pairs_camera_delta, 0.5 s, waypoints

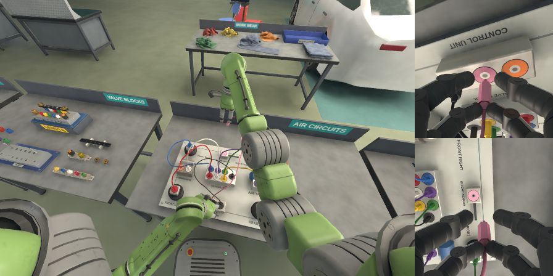R 91 -95 723, 0 60 80, 24 -77 59, 19, tips 19 -18 147, 18 17 147, -18 9 146, -18 -8 145. L 10 298 678, 25 31 92, -84 -41 37, 19, tips 18 18 147, 18 -17 146, -18 -8 146, -18 11 147. Base. Camera 817, 0 -63 -78

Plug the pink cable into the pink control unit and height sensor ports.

R: position x=+1 y=+0 z=-1 grip=+1 thumb thumb_x=+0 thumb_y=+0 thumb_z=+0 index index_x=+0 index_y=+0 index_z=+0 middle middle_x=+0 middle_y=-22 middle_z=-12 ring ring_x=+0 ring_y=+21 ring_z=-12 | L: position x=+0 y=+3 z=+3 rotation rx=+0.9 ry=+0.8 rz=-0.6 grip=-1 thumb thumb_x=+0 thumb_y=+0 thumb_z=-1 index index_x=+0 index_y=+0 index_z=+0 middle middle_x=+1 middle_y=+10 middle_z=-4 ring ring_x=-2 ring_y=-11 ring_z=-5 | base forward=+0 left=+0 turn_left=+0.0
